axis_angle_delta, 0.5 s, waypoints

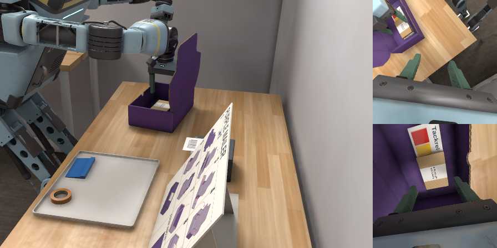R 509 -18 77, 1 0 -100, -99 13 -1, 80. L 428 211 216, -6 -43 -90, -63 72 -30, 60. Base. Camera 815 -1403 656, -14 88 -45, 98 18 4

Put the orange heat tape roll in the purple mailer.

right position: -0.7 -4.5 6.2; rotation: 0.65 -0.74 -0.15 0.1; gripper: 7.6
left position: 0.0 0.0 -0.1
base: 0.0 0.0 0.0
